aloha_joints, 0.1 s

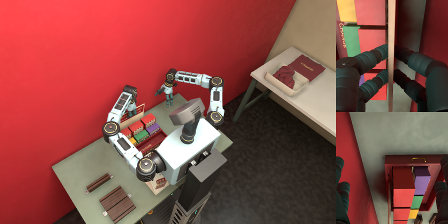R joints 96 56 -104 88 -75 75 29, 521 -270 206, 0 22 -98, -100 0 0, 112, tips 19 -66 131, 19 66 131, -19 66 131, -19 -67 131. L joints 90 9 -89 67 -92 93 59, 532 19 233, -1 6 -100, 100 1 0, 0, tips 18 6 130, 19 -7 130, -19 -7 131, -19 6 131. Torso joints 817. Base. Camera -325 562 1548, 43 -45 -78, -64 -76 9
[1.563, 0.159, -1.558, 1.176, -1.609, 1.626, 1.024, 0.00, 0.018, 0.006, 0.130, 0.019, -0.007, 0.130, -0.019, -0.007, 0.131, -0.019, 0.006, 0.131, 1.682, 0.979, -1.818, 1.535, -1.309, 1.305, 0.505, 1.00, 0.019, -0.066, 0.131, 0.019, 0.066, 0.131, -0.019, 0.066, 0.131, -0.019, -0.067, 0.131, 0.817, 0.000, 0.000, 0.000]

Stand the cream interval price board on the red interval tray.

[1.554, 0.151, -1.563, 1.166, -1.614, 1.615, 1.023, 0.00, 0.019, -0.020, 0.112, 0.019, 0.033, 0.095, -0.019, 0.033, 0.095, -0.019, -0.034, 0.094, 1.681, 0.979, -1.818, 1.535, -1.309, 1.305, 0.504, 1.00, 0.019, -0.066, 0.131, 0.019, 0.066, 0.131, -0.019, 0.067, 0.131, -0.019, -0.066, 0.131, 0.817, 0.000, 0.000, 0.000]
